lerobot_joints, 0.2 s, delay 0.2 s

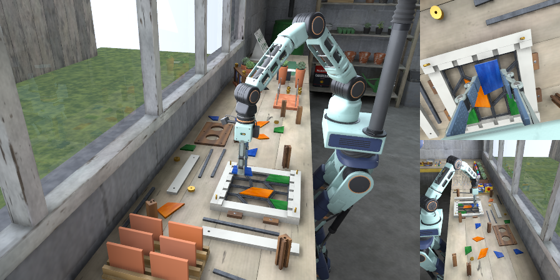R joints -38 40 12 92 -10 49 53, 405 392 89, 0 0 -100, 0 -100 0, 51. Torso joints 385. Base. Camera 257 1455 708, 23 -87 -43, -97 -26 1
{"j1.pos": -37.9, "j2.pos": 40.3, "j3.pos": 11.9, "j4.pos": 91.6, "j5.pos": -10.2, "j6.pos": 49.1, "j7.pos": 53.4, "grip.pos": 37, "t1.pos": 384.8, "forward.pos": 0.0, "left.pos": 0.0, "turn_left.pos": 0.0}

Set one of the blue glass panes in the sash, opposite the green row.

{"j1.pos": -38.1, "j2.pos": 42.2, "j3.pos": 11.4, "j4.pos": 91.9, "j5.pos": -10.6, "j6.pos": 46.7, "j7.pos": 53.6, "grip.pos": 33, "t1.pos": 384.8, "forward.pos": 0.0, "left.pos": 0.0, "turn_left.pos": 0.0}
